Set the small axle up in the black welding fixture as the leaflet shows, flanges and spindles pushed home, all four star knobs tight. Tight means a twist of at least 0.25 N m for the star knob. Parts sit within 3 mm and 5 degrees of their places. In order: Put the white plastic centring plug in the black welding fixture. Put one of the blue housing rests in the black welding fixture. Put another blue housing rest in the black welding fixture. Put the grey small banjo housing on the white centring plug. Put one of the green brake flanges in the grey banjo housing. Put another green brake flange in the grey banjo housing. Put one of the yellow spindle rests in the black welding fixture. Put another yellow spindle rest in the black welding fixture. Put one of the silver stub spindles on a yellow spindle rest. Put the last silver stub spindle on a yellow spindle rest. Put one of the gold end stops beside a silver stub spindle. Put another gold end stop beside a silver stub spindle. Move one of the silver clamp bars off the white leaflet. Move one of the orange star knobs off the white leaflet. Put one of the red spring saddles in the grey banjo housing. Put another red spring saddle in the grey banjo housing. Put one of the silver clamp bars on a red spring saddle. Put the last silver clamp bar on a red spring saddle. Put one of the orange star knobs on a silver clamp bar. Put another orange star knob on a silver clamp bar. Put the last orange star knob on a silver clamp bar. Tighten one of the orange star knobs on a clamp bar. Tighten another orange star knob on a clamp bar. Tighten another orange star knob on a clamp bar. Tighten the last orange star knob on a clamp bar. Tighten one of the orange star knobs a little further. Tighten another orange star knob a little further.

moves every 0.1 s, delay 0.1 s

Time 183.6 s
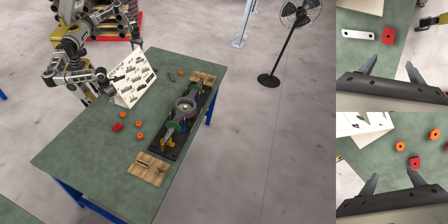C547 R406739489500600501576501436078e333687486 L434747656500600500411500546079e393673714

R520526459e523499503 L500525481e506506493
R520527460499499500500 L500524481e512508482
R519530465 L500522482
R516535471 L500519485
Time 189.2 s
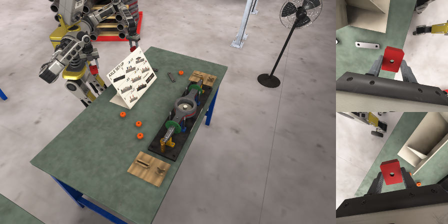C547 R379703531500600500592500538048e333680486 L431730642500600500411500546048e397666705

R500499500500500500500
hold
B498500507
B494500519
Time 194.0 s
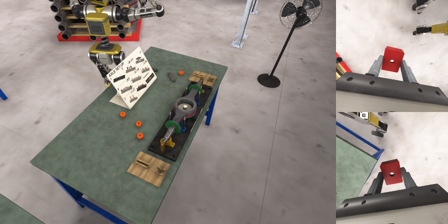C547 R441702766500600500466500594048e483680717 L333730824500600500449500414048e268665792

R500499500 L501500501 B525499472
B529499467
L501499500 B534499461
B538499456
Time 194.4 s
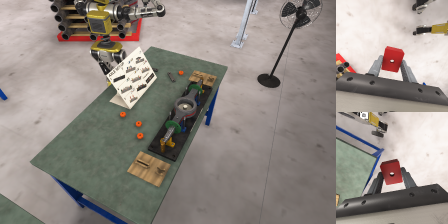C547 R448702769500600500475500597048e485680717 L346730837500600500441500419048e277665809

R501500500 B542498451
B546498446
B549497442
B553497438
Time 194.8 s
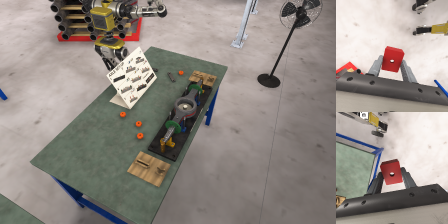C547 R460703772500600500491500600048e488680715 L370730855500600500429500430048e297665838

B556497434
B559496431
R500499499 B562496428
L501499499 B564495425
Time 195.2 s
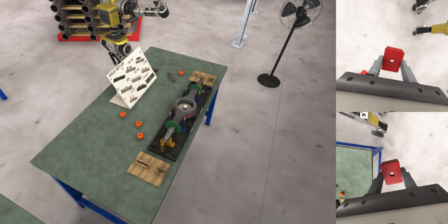C547 R477702773500600500512500599048e492680711 L405730873500600500416500446048e329665870

B566495422
B568495420
B569495419
B570495418
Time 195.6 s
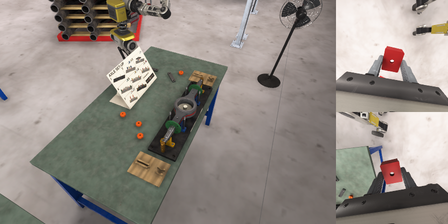C547 R496702770500600500535500594048e496680706 L451730884500600500405500468048e375665900

B571495416
B572494416
B572494416
B571494416
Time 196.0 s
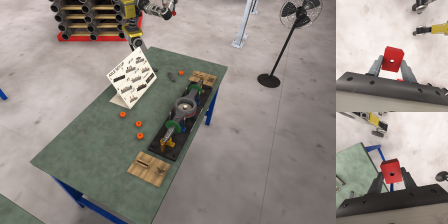C547 R515702762500600500558500581048e498680700 L500730884500600500400500493048e431665918

B570495417
B570495419
B568495420
B567495421
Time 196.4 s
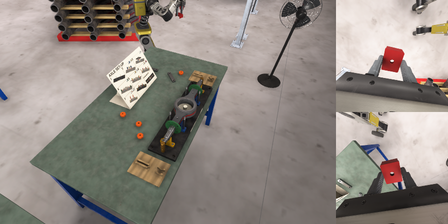C547 R531702750500600500577500564048e499680694 L548730871500600500402500518048e490665921

B565496424
B562496427
B559496430
B557496433
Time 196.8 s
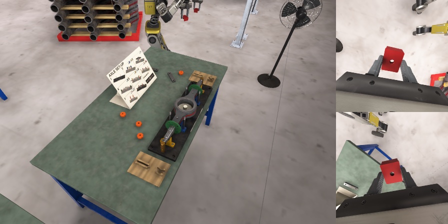C547 R542702735500600500589500545048e498680688 L587730849500600500409500541048e543665911

B554497437
R500499500 B550498441
B546498445
B543498450
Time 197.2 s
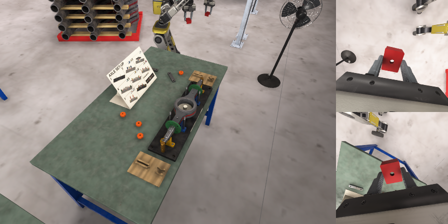C547 R548703721500600500596500527048e497680683 L614730825500600501418500557048e584665894

B539498455
L500499501 B535499460
R500499501 B530499465
B525499470
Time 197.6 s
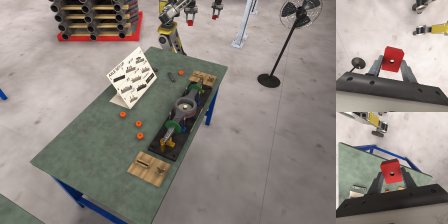C547 R552703711500600500599500514048e495680680 L631730805500600501426500568048e611665876

B520500476
B516500482
B511500487
L500499501 B506500493
